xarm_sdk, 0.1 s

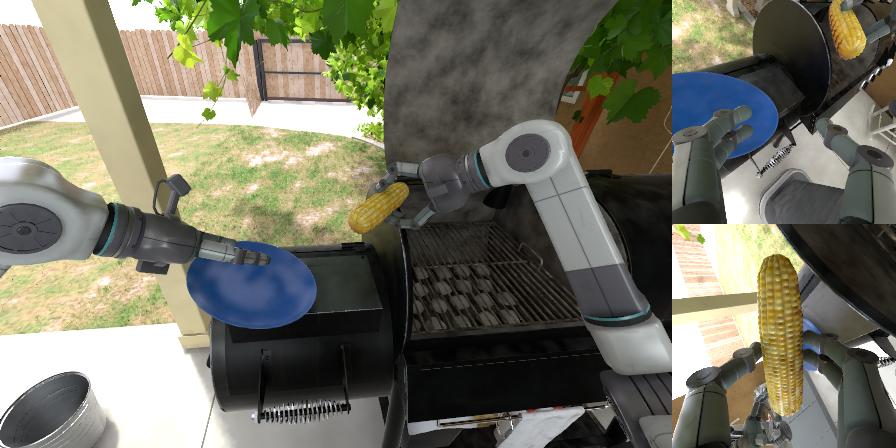R 606 -157 1209, 54 61 -58, -40 -42 -81, 40, tips 0 -30 145, 12 27 146, -12 27 146. L 505 100 1184, 47 -64 -62, -64 -72 26, 72, tips 0 45 146, 12 -43 146, -12 -43 146. Camera 148 -9 1461, 84 -9 -54, -10 -100 1
right.set_servo_cartesian([605.8, -157.0, 1209.1, -125.6, 0.8, -42.3])
right.set_gripper_position(269)
right.move_thumb(0.0, -29.6, 144.8)
right.move_index(11.5, 27.3, 146.4)
right.move_middle(-11.5, 27.4, 146.5)
left.set_servo_cartesian([505.1, 100.3, 1183.5, 157.2, -48.1, -24.4])
left.set_gripper_position(482)
left.move_thumb(0.0, 45.3, 146.0)
left.move_index(11.5, -43.4, 146.5)
left.move_middle(-11.5, -43.4, 146.5)

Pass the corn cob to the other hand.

right.set_servo_cartesian([605.5, -109.0, 1194.0, -123.3, 0.1, -37.8])
right.set_gripper_position(171)
right.move_thumb(0.0, -4.1, 135.7)
right.move_index(11.5, 6.9, 140.2)
right.move_middle(-11.5, 7.0, 140.2)
left.set_servo_cartesian([513.8, 82.7, 1181.0, 155.0, -46.4, -20.3])
left.set_gripper_position(484)
left.move_thumb(0.0, 45.2, 145.9)
left.move_index(11.5, -43.7, 146.5)
left.move_middle(-11.5, -43.7, 146.5)
